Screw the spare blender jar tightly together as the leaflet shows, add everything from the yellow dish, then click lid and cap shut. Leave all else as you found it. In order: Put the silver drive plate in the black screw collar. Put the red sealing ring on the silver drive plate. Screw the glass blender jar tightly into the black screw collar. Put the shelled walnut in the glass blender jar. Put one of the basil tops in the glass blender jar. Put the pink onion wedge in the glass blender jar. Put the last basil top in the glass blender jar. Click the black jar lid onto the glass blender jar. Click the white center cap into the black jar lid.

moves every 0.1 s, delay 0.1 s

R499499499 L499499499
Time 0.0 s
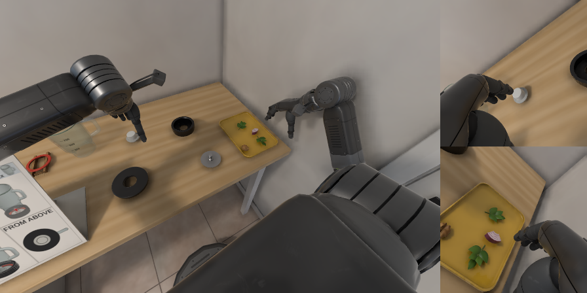C551 R559608367500600500445500584096t515488623i521606624m504606625r487607622l472604602e595610294 L440587345500600500555500416096t515512623i521394624m504394625r487393622l472396602e397546268 E467551

B501502501
B505508503
B510517507
B515526511
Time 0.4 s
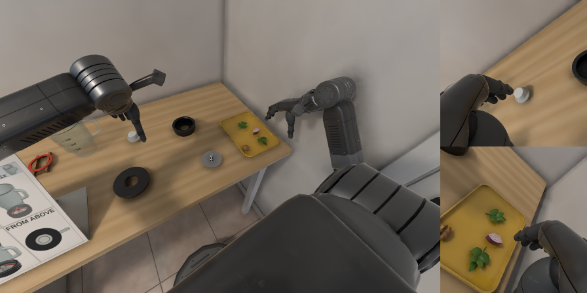C551 R558608367499600500445500584096t515488623i521606624m504606625r487607622l472604602e593610294 L439587345499600500555500416096t515512623i521394624m504394625r487393622l472396602e395546267 E467551

B519534514
R496498500 B523541517
B526547520
B529553522
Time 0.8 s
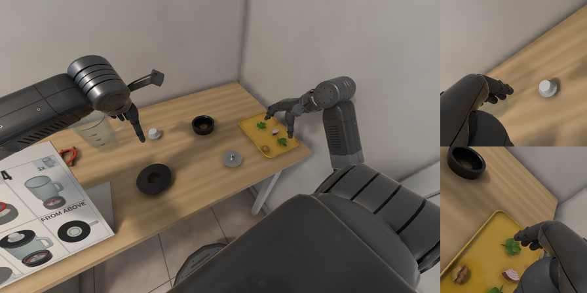C551 R558608367500600500445500584096t515488623i521606624m504606625r487607622l472604602e594610294 L439587345500600500555500416096t515512623i521394624m504394625r487393622l472396602e396546267 E467551

B532557523
B534561525
B535563526
B535565527
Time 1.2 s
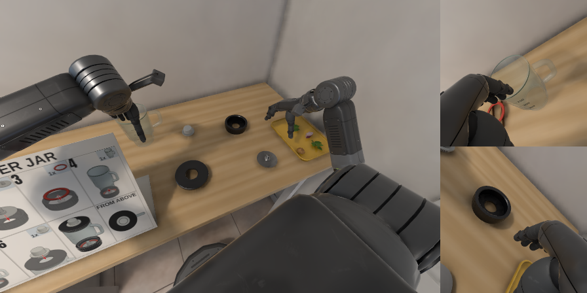C551 R558608367500600500445500584096t515488623i521606624m504606625r487607622l472604602e595610294 L439587345500600500555500416096t515512623i521394624m504394625r487393622l472396602e397546267 E467551

B535564526
B534562526
B532558524
B530554523
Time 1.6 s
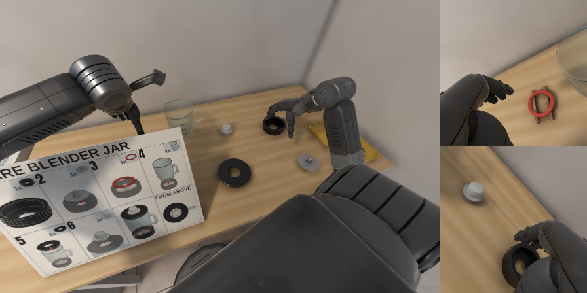C551 R559608367500600500445500584096t515488623i521606624m504606625r487607622l472604602e596610294 L440587345500600500555500416096t515512623i521394624m504394625r487393622l472396602e398546267 E467551

B527548520
B524543518
B520535514
B516527511
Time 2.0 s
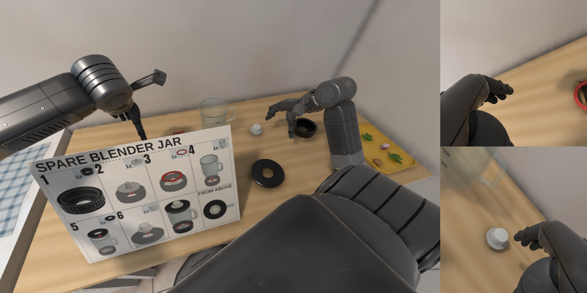C551 R559608367500600500445500584096t515488623i521606624m504606625r487607622l472604602e596610294 L440587345500600500555500416096t515512623i521394624m504394625r487393622l472396602e399546268 E467551

B511518508
B506510505
hold
hold
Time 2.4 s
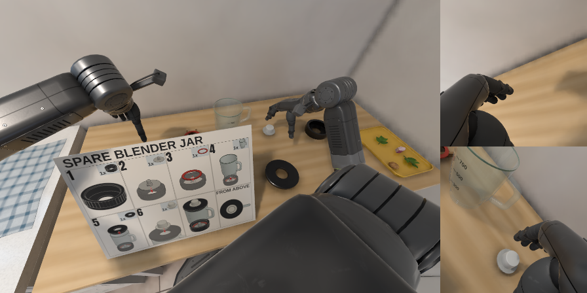C551 R559608367500600500445500584096t515488623i521606624m504606625r487607622l472604602e596610294 L440587345500600500555500416096t515512623i521394624m504394625r487393622l472396602e399546268 E467551

hold
hold
hold
hold
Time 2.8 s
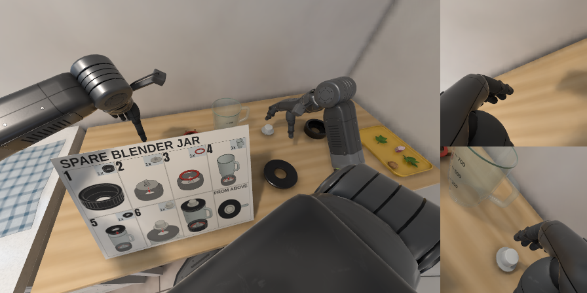C551 R558608367500600500445500584096t515488623i521606624m504606625r487607622l472604602e595610294 L440587345500600500555500416096t515512623i521394624m504394625r487393622l472396602e397546267 E467551

hold
hold
L501499499
hold
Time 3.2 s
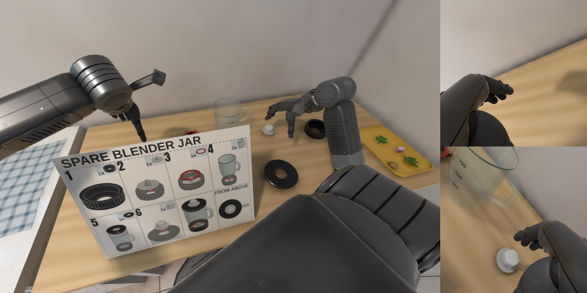C551 R559608367500600500445500584096t515488623i521606624m504606625r487607622l472604602e595610295 L440587345500600500555500416096t515512623i521394624m504394625r487393622l472396602e397546268 E467551

L499499499 E498499
E482491
E455478
E430466
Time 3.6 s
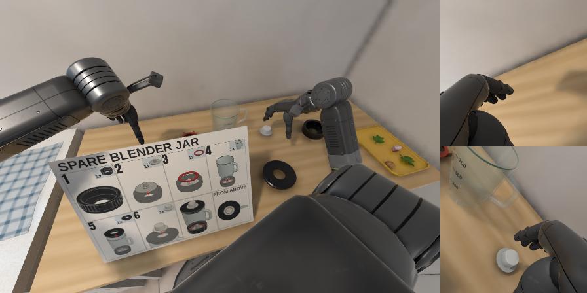C549 R551608370500600500440500580096t515488623i521606624m504606625r487607622l472604602e591611300 L433588341500600500560500420096t515512623i521394624m504394625r487393622l472396602e396547261 E463549

E422462
E438469
hold
hold
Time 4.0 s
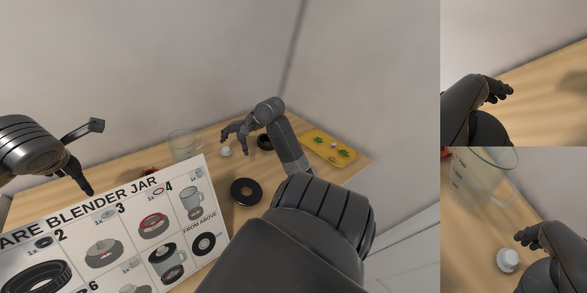C542 R512611376500600500421500561096t515488623i521606624m504606625r487607622l472604602e570613319 L407590316500600500579500439096t515512623i521394624m504394625r487393622l472396602e392549229 E448541

hold
hold
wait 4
Ri501500500r500489501l500498501
Ri502500500m501500500r500458494l502476507
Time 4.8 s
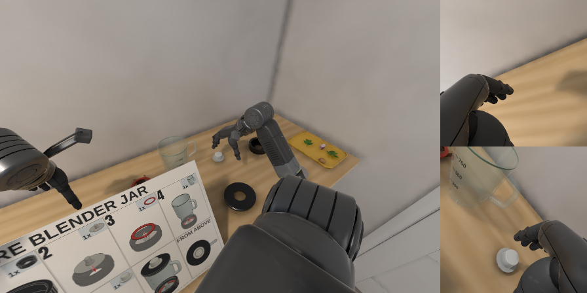C541 R509611376500600500420500560096t515488623i521606624m504606625r487606622l472604602e568613320 L405590314500600500580500441096t515512623i521394624m504394625r487393622l472396602e392549227 E446541

Ri502500500m502500500r502437467l506446496
Rm502500500r503451448l507440468
Rl505464455
Rl501490466
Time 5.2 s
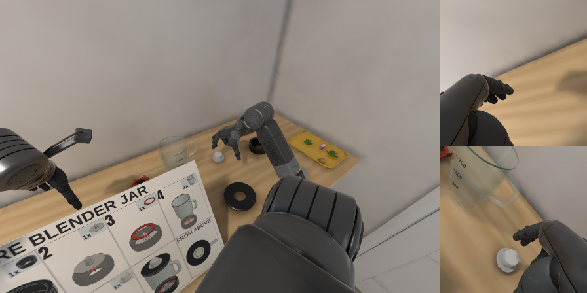C541 R509611376500600500420500560096t515488623i523605624m506606625r490540579l478540585e568613320 L405590314500600500580500441096t515512623i521394624m504394625r487393622l472396602e392549227 E446541

Rl500501485
Ri500498501r500501495
R507499498500501500500t500506501i500491501m500494500l500501497 L495497496
R518499497500502500500t500511501i500486501m500488500 L488493492
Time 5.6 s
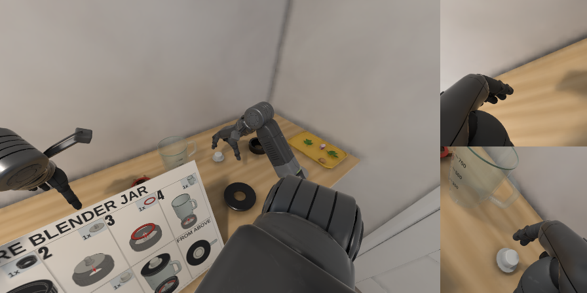C541 R509611376500600500420500560096t515488623i523604625m506606625r490540568l479539561e569613320 L405590314500600500580500441096t515512623i521394624m504394625r487393622l472396602e392549226 E446541

R532499496500503500500t500512501i501488500m500488500 L479488487
R545499495500505500500t500512500i501490500m500488500e526497476 L471484482
R556499494500506500500t500512500i500489500m500488500e529496471 L463480478
R564499493500506500500t500513500i500489500m500488500e531494467 L457477474
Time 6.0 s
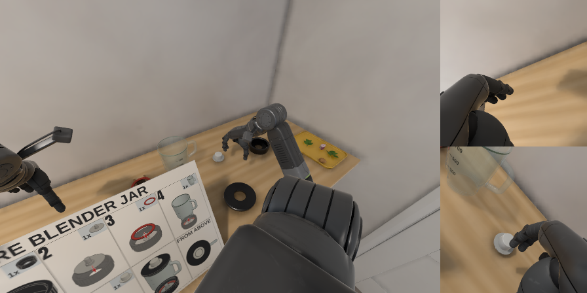C541 R524611374500600500423500564070t515504624i524587626m506590625r490540566l478539559e577613311 L396585309500600500580500440096t515512623i521394624m504394625r487393622l472396602e389547217 E446541

R567500492500506499500t500512500i500489500m500488500e528493466 L457477475
R568499493500507499500t500511500m500488500e522493469 L460479477
R568499494500507499500t500509500i500494500m500495500e523489469 L468483482500499500500
R569500494500507499500t500502500i500496500m500495500e523487471 L475487486
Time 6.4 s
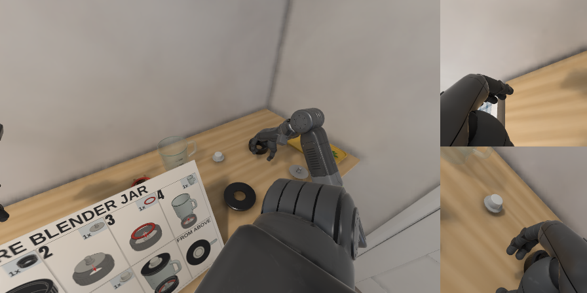C541 R552611372499600500430499571041t515518624i524575626m506575625r490540566l478539559e587610298 L379577300500600500580500441096t515512623i521394624m504394625r487393622l472396602e386544207 E446541

R566500494500506499500t500503500e519488476 L484492491
R559500494500506500500t500504499i500497499m500496499e511492484
R548500495500505500500t501514497i499493498m500493498r500500497l501500498e507494490 L498499499
R535499496500504499500t500500501i500501500m500501500r499500500l501500500
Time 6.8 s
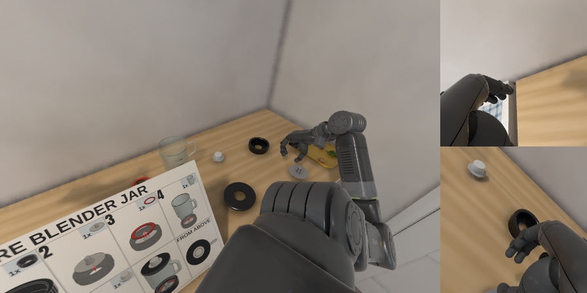C541 R578611370499600500436499577032t515524624i524570625m506570625r490540566l478539559e592606290 L374574297500600500581500441096t515512623i521394624m504394625r487393622l472396602e385544205 E446541

R522499498t500496501i500503501m500502501r500500501
R508499499500501499500l500500501
hold
hold
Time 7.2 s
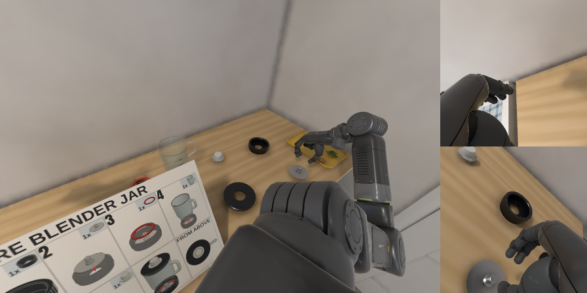C541 R586611369500600501438499579033t515523624i524571626m506571625r490540566l479539559e594605289 L374574297500600500581500441096t515512623i521394624m504394625r487393622l472396602e385544205 E446541

hold
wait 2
R498498500 L498500500
hold
L498500499
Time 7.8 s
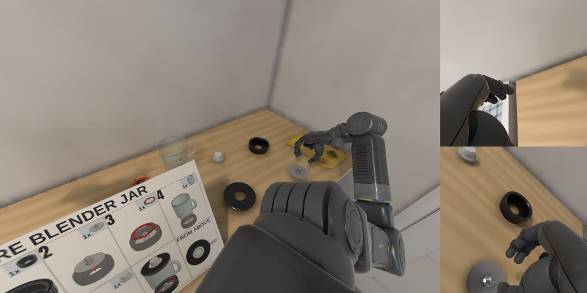C541 R586611369500600501438500579034t515522624i524571626m506571625r490540566l479539559e594605289 L373574297500600500581500441096t515512623i521394624m504394625r487393622l472396602e385544205 E446541

hold
hold
R500508500
R502517501499500500500
R503525501
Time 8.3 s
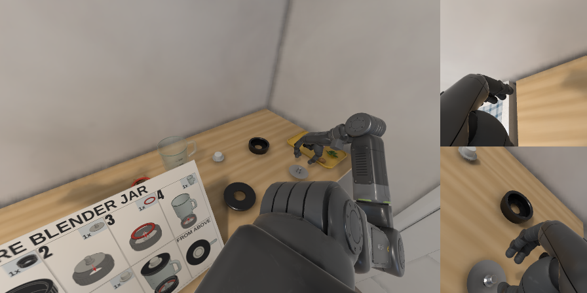C541 R586615369500600500438500579034t515522624i524571626m506571625r490540566l479539559e593606288 L373574297500600500581500441096t515512623i521394624m504394625r487393622l472396602e385544205 E446541

R501528501
R500526500
R499521499
R499515499
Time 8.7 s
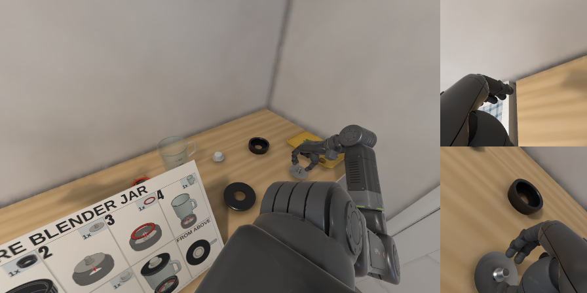C541 R587625369500600499438500579034t515522624i524571626m506571625r490540566l479539559e590610285 L373574297500600500581500441096t515512623i521394624m504394625r487393622l472396602e385544205 E446541

R499510500
hold
hold
hold
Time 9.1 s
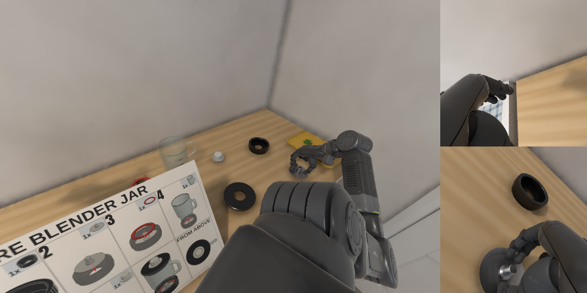C541 R587628370500600500438500579034t515522624i524571626m506571625r490540566l479539559e589611284 L373574297500600500581500441096t515512623i521394624m504394625r487393622l472396602e385544205 E446541

Rt500503500i500497500m500497500
Rt500505500i500494500m500495500
Rt500505500i500494500m500495500
Rt500504500i500494500m500495500
Rt500504500i500494500m500495500
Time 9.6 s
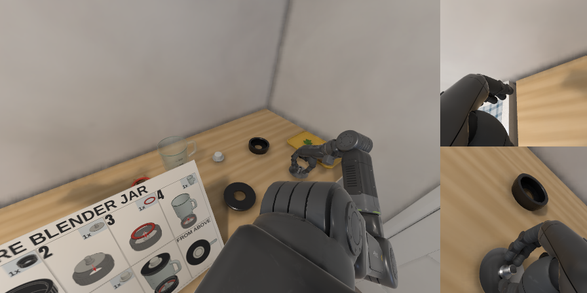C541 R587628370500600500438500579022t515528624i524565626m506565625r490540566l479539559e589611284 L373574297500600500581500441096t515512623i521394624m504394625r487393622l472396602e385544205 E446541

Rt500504500i500494500m500495500
Rt500504500i500494500m500495500
Rt500504500i500494500m500495500
Rt499504500i500494500m500495500
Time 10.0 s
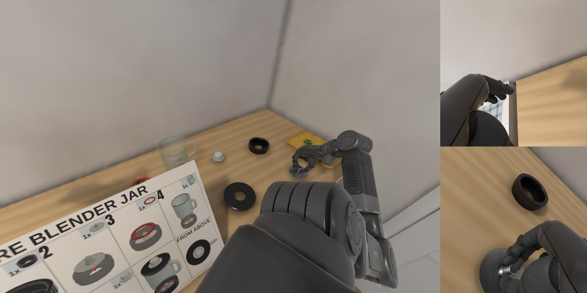C541 R587628370500600500438500579010t516533624i524557626m506559626r490540566l479539559e589611284 L373574297500600500581500441096t515512623i521394624m504394625r487393622l472396602e385544205 E446541

Rt499504500i500493500m500495500
Rt500501499i500497499m500499499
R499500499t501507498i499496498m500497498r500500499
Rt502514495i498494496m500494496r500500497l500500497
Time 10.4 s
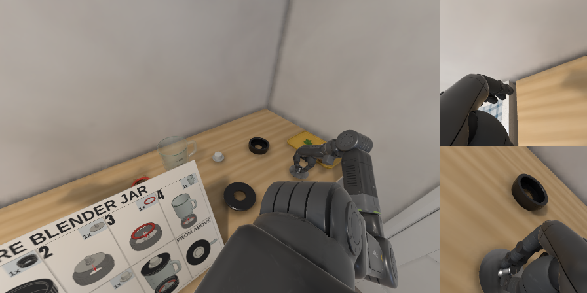C541 R587628370500600500438500579006t515533624i524552626m506556625r490540566l479539559e589611284 L373574297500600500581500441096t515512623i521394624m504394625r487393622l472396602e385544205 E446541

Rt502517494m500494497l501500497
R499498500t502513496i499496497m500495498r500500497
R499492500r500500497l501501498
R498484501r500500497l500500498
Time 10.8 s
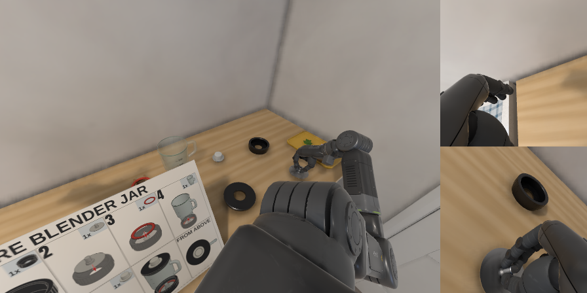C541 R587628370500600500438500579005t515535624i524553625m506557625r490540562l479540556e589610285 L373574297500600500581500441096t515512623i521394624m504394625r487393622l472396602e385544205 E446541

R495474504500501500500t501511497m499493497r500500497l500500498
R490469509r500500497l500500498
R478473522500503499500t502512496i498494497l500501498
R467482535500506500500t502514495i498493497m500492496r500501498l500501498 L498500500
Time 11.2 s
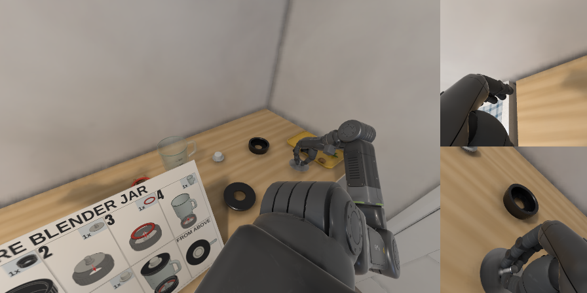C541 R583617374500600500440500580004t515536624i524553625m506557625r491540559l479540553e592607291 L373574297500600500581500441096t515512623i521394624m504394625r487393622l472396602e385544205 E446541

R459490544500508500500t502515495m500491496l500501498
R457495545500508500500t502515495i498492498r499501498
R456497545501508500500r499501499l500501499
R458497544501509500500i497492497
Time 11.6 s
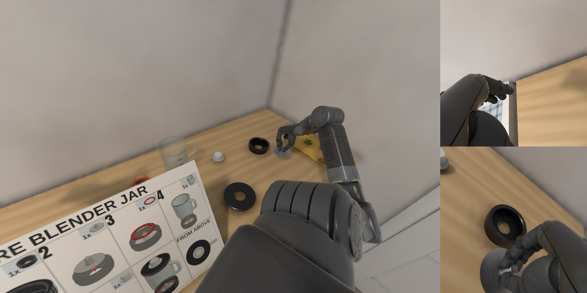C541 R566615392500600499449501586004t516536624i525553626m506556625r490541557l478541551e589604307 L373574297500600500581500441096t515512623i521394624m504394625r487393622l472396602e385544205 E446541

R462496540501509500500r500502499
R466496535501508500500
R474496526501506500500
R481496519501505500500
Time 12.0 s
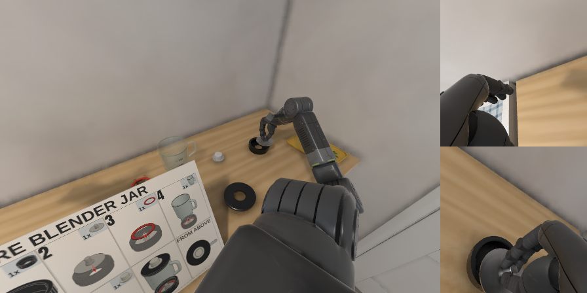C541 R553614407500600499459501591004t516536624i524553625m506556625r490543556l478542551e585600320 L373574296500600500581500441096t515512623i521394624m504394625r487393622l472396602e385544204 E446541

R490497509
hold
R500498499
hold
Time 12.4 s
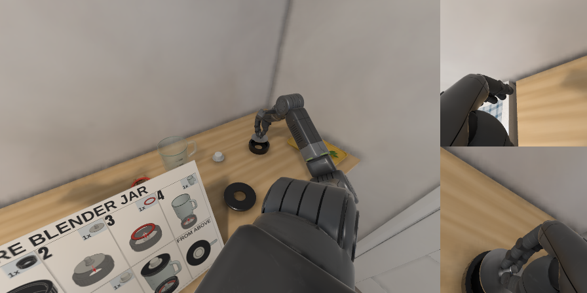C541 R550614410500600500461500592004t516536624i524553625m506556625r490543556l478542551e584599322 L373574296500600500581500441096t515512623i521394624m504394625r487393622l472396602e385544204 E446541

R500500499
R501507500
R503514500501499500500
R503519500
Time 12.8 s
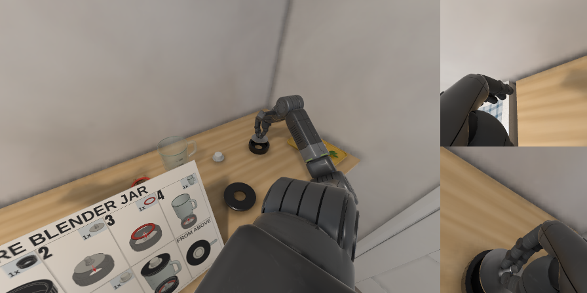C541 R551617410500600500461500592004t516536624i524553625m506556625r490543556l478542551e584600321 L373574296500600500581500441096t515512623i521394624m504394625r487393622l472396602e385544204 E446541

R502521499
R500520499
R500516499
R500511499
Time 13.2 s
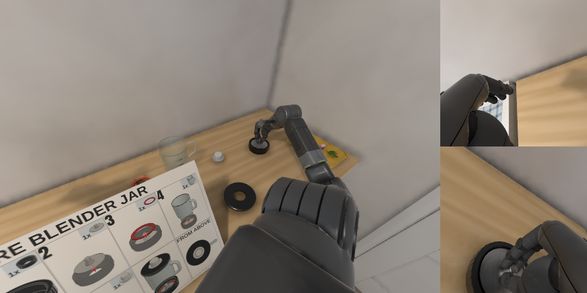C541 R551625410500600501460499592004t516536624i524553625m506556625r490543556l478542551e583603318 L373574296500600500581500441096t515512623i521394624m504394625r487393622l472396602e385544204 E446541

R500508499
R499503499
R499500499
hold
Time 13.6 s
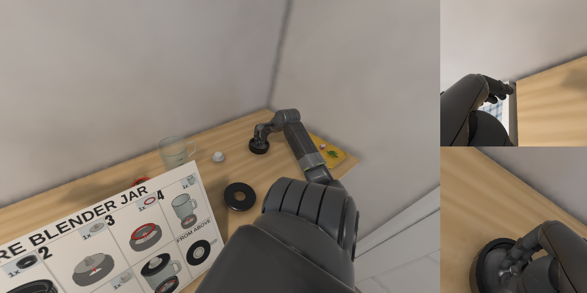C541 R551628410500600501460499592004t516536624i524553625m506556625r490543556l478542551e582604318 L373574296500600500581500441096t515512623i521394624m504394625r487393622l472396602e385544205 E446541

hold
hold
Rt501515494i498493497m500491495
R501499499
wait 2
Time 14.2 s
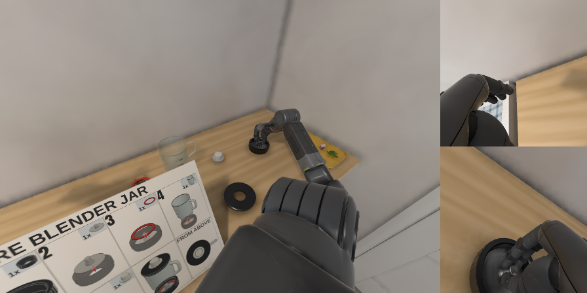C541 R552628410500600501460499592004t516535624i524553625m507556625r490543556l478542551e582604317 L373574296500600500581500441096t515512623i521394624m504394625r487393622l472396602e385544205 E446541

R500498498
hold
Rt500512496i499495498m499493497
R499499499t500504499i500498499m500498499
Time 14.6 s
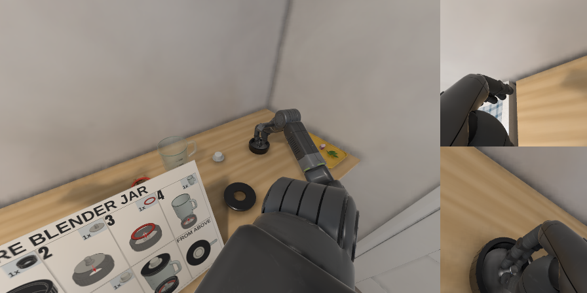C541 R552628410500600501460499592004t516535624i524553625m507556625r490543556l478542551e582604317 L373574297500600500581500441096t515512623i521394624m504394625r487393622l472396602e385544205 E446541

Rt500499500i500501500m500501500
Rt500499500m500501500
Rt500498500i499502500m500502500
Rt500498500i500502500m500502500
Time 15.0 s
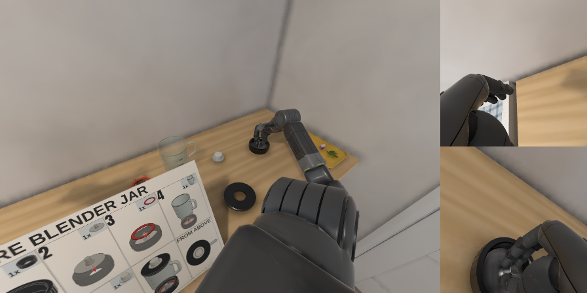C541 R552628410500600501460499592008t515533624i524554625m507558625r490543556l478542551e582604317 L373574297500600500581500441096t515512623i521394624m504394625r487393622l472396602e385544205 E446541

Rt500494500i500508500m500506500r500499501l500499501
Rt500492500i500514500m500509500r500499502
Rt500494500i500511500r500498506l501498505
Rt500498500r500499504l501499504
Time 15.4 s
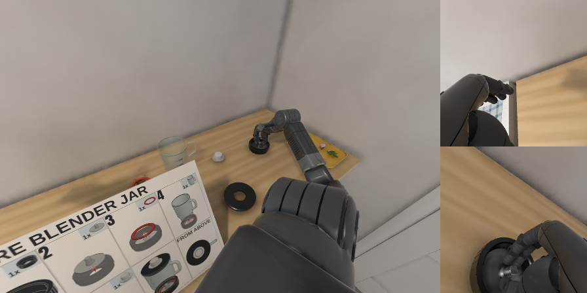C541 R552628410500600501460499592024t515527624i524565625m507566625r490542558l478541552e582604317 L373574297500600500581500441096t515512623i521394624m504394625r487393622l472396602e385544205 E446541

Rl501498503
Rr500498503l500499504
R500497499l500500504
R500488499r500499503
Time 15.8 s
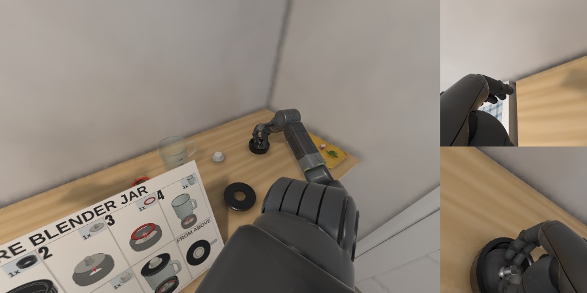C541 R552628410500600501460499592028t515526624i524568625m507568625r490539563l479538558e582604317 L373574297500600500581500441096t515512623i521394624m504394625r487393622l472396602e385544205 E446541

R498477498
R488467494r500501501
R476462488500501500500r500501501
R462463482500502500500r500501501
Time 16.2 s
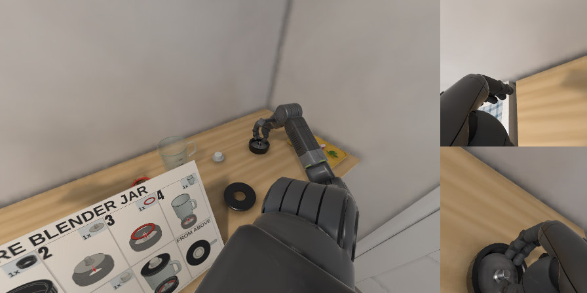C541 R549618408500600501460499592028t515526624i524568625m507568625r490539565l478539560e583602320 L373574296500600500581500441096t515512623i521394624m504394625r487393622l472396602e385544204 E446541

R451466477500503500500
R445470474499503500500
R443472473499503500500
R443474473500503500500
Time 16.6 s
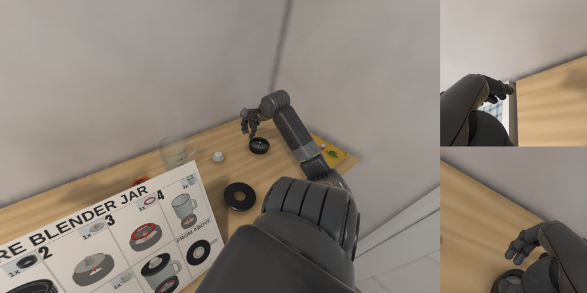C541 R529605399500600501464499593028t515526624i524568625m507568625r490540566l478539560e580598328 L373574296500600500581500441096t515512623i521394624m504394625r487393622l472396602e385544205 E446541

R443475473500503500500
R443475473499503500500
R445475473499503501500e486456536
R458481479
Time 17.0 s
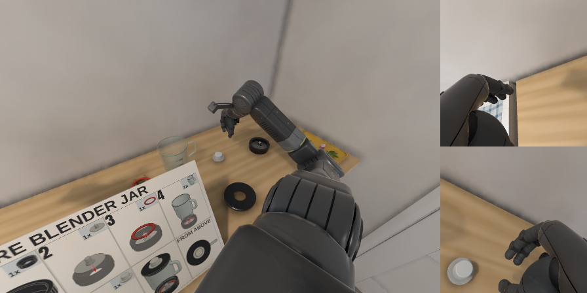C541 R506595389501600501469500595028t515526624i524568625m507568625r490540566l478539560e575584341 L373574297500600500581500441096t515512623i521394624m504394625r487393622l472396602e385544205 E446541

R471486485500501501500e496461519
R479490489500501501500e497462514
R480490489500501501500e497464512
R481490489499501501500
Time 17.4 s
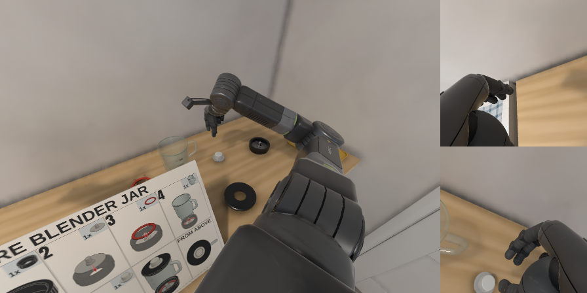C541 R494590383501600501471499596028t515526624i524568625m507568625r490540566l478539560e574568348 L374574297500600500581500441096t515512623i521394624m504394625r487393622l472396602e386543205 E446541

R478489489499502501500
R472487486
R465484483500501500500
R462481482500502500500
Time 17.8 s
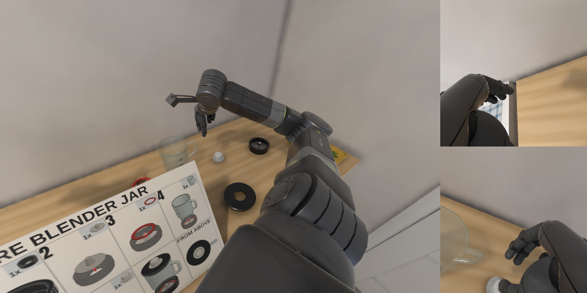C541 R484586378500600500473500596028t515526624i524568625m507568625r490540566l478539560e558574354 L373574297500600500581500441096t515512623i521394624m504394625r487393622l472396602e385544205 E446541

R460480480500502500500e447496515
R459479479500502500500e459471515
R463478480501502500500e469459513
R464478481e467459508
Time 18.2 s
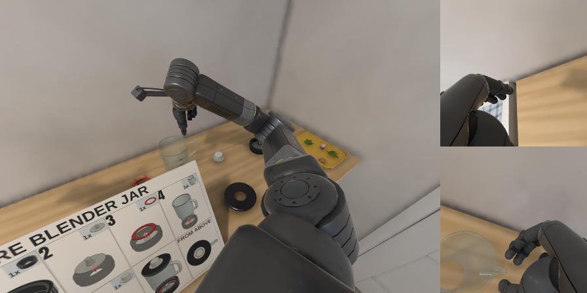C541 R468578370501600500476500597028t515526624i524568625m507568625r490540566l478539560e540566359 L374574296500600500581500441096t515512623i521394624m504394625r487393622l472396602e386543205 E446541

R465487482500503500500e468468505
R465501482500506501500e465477501
R461512480500512501500e461479499
R454512477500518501500e448466494
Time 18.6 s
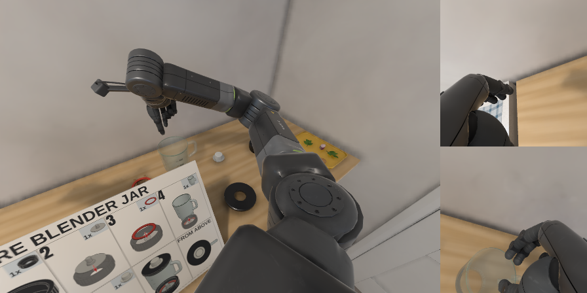C541 R453576364500600500483500598028t515526624i524568625m507568625r490540566l478539560e525555361 L374574297500600500581500441096t515512623i521394624m504394625r487393622l472396602e386544205 E446541

R453516476500524500500
R458528478500526500500e443480484 Le500500499
R467544482500527500500e450492482 Le500501499
R477551488501527501500e458494482 Le500500499
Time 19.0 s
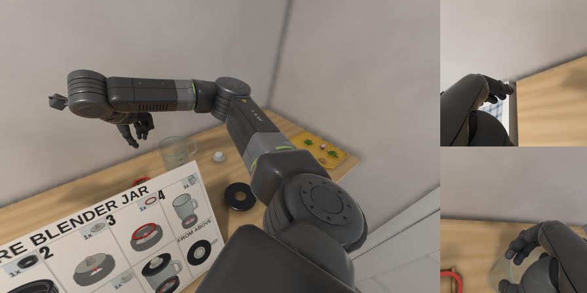C541 R435586355501600500516500599028t515526624i524568625m507568625r490540566l478539560e502546355 L374575297500600500581500441096t515512623i521394624m504394625r487393622l472396602e386544205 E446541

R485554491500526500500e464500482
R490546494500525501500e468502484
R494539496500522501500e474505486
R495530497500516501500e480504488
